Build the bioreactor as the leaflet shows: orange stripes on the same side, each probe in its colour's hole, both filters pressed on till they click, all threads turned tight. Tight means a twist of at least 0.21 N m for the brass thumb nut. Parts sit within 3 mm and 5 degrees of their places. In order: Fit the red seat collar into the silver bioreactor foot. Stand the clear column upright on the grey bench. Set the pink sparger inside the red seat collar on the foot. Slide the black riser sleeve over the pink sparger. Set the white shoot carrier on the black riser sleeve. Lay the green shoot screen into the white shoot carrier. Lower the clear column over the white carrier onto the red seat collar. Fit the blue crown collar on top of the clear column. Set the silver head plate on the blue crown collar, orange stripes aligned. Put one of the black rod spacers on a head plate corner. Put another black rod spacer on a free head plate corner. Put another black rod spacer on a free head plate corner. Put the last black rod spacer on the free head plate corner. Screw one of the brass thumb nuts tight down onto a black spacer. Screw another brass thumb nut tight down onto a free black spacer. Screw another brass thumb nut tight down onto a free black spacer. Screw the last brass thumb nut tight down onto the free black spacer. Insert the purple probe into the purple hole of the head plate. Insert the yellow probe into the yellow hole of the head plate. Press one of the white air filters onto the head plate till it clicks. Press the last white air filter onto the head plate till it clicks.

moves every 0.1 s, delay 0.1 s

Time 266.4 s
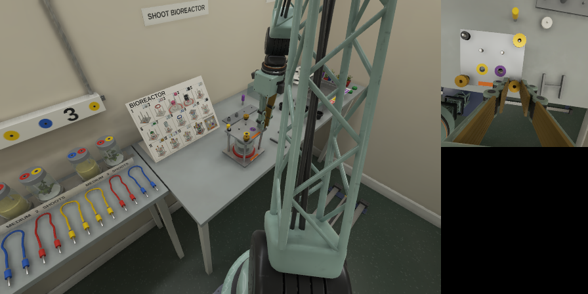C544 R546637436500600500572500569027e538462361

hold
hold
R500500500500501500513
hold
R500500500500500500500
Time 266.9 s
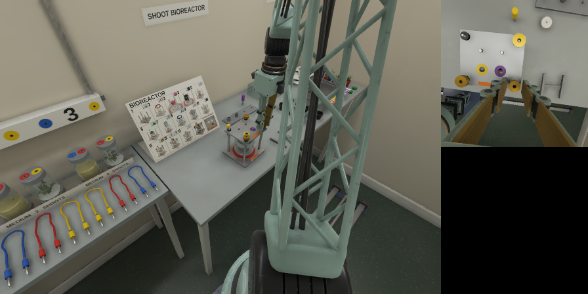C544 R546637436500600500573500568040e538462361

hold
R500496500
R500486500
R499480502500498500500
R496481505500492500500
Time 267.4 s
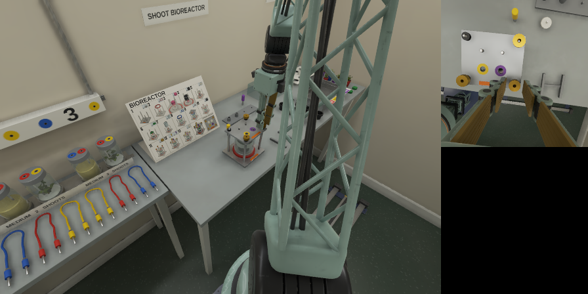C544 R546635436500600500573500569040e538461359

R492487510499483499500
R487491517499474499500
R484493522499467499500
R483495523499464499500
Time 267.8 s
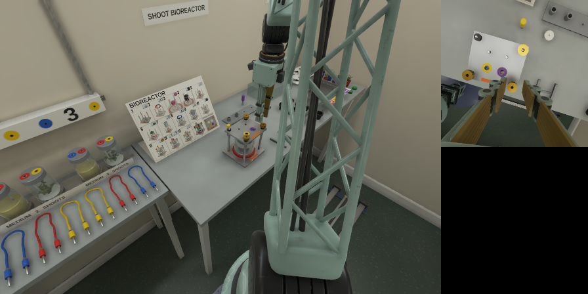C544 R543628440501600500555500584040e536460358

R482495523500464499500
R482495523500465499500
R483496523501465499503
R483497523501465500500
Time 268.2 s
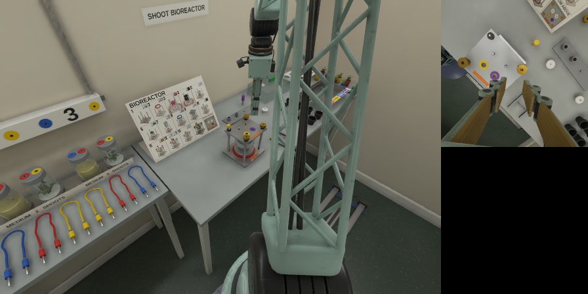C544 R535626450503600499504501600040e531463363

R483496522501465500500
R483496523501465499500
R482497523501464499500
R482498523502464500500
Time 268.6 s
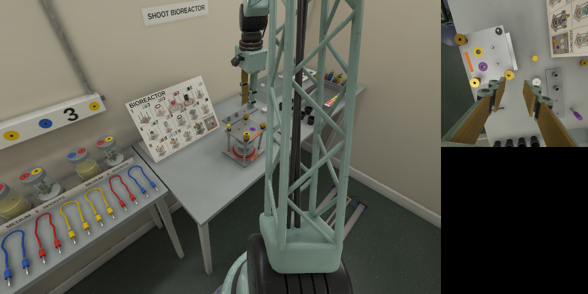C544 R528624460505600501452501588043e527465367

R483497523502465500500
R483497523502465500500
R483498523502464500503
R483498523502464500500
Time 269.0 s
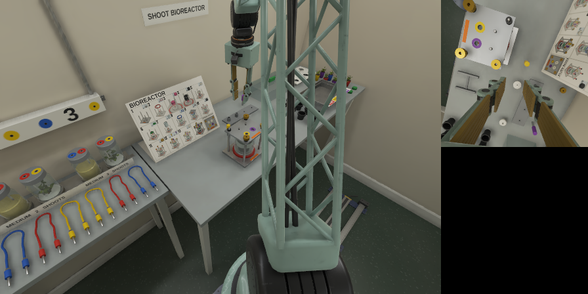C544 R520623470504600505414501551043e523468371

R482497523502465501500
R482498523502465501500
R483499522502465501500
R483499522503464501500
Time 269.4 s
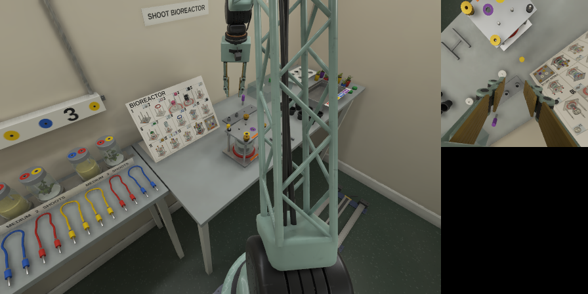C544 R513622479501600507400501500046e521472376

R483499523503464501500
R483500523502465502500
R483500523501465502500
R483500523502464502500
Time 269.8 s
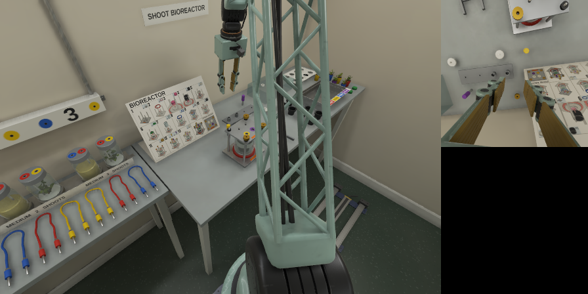C544 R505622489496600508414500449046e519477381

R482501523502464502500
R482502523502465502500
R483502523502465502500
R483503522501465502500
